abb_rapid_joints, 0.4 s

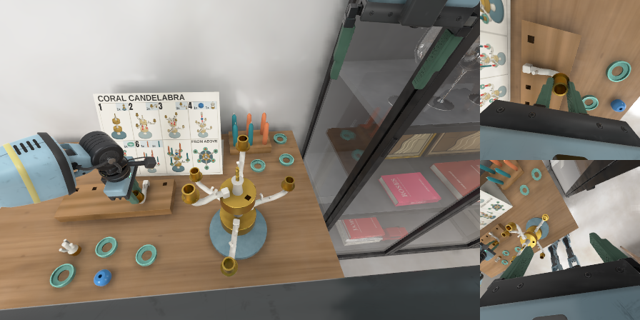R joints 139 46 -96 100 -64 104 -104, 430 -240 502, 0 -1 -100, -33 -94 1, 110. L joints 87 45 -95 88 -105 71 -44, 509 282 98, 5 1 -100, -100 1 -5, 27. Torso joints 485. Base. Camera 134 -6 664, 65 -5 -75, -8 -100 0
T_ROB_R: MoveAbsJ [138.8,45.7,-95.7,99.9,-63.7,104.2,-104.5], vmax, fine, tool0;
T_ROB_R: g_MoveTo 110.0;
T_ROB_L: MoveAbsJ [87.3,45.3,-94.6,88.2,-105.2,70.7,-44.1], vmax, fine, tool0;
T_ROB_L: g_MoveTo 26.9;
Set_torso [484.5];
Set_base [0.0,0.0,0.0];

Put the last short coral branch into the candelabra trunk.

T_ROB_R: MoveAbsJ [138.8,45.7,-95.7,100.0,-63.7,104.2,-104.4], vmax, fine, tool0;
T_ROB_L: MoveAbsJ [88.7,46.3,-94.0,90.2,-104.5,72.5,-43.6], vmax, fine, tool0;
T_ROB_L: g_MoveTo 0.4;
Set_base [0.0,-0.1,0.0];
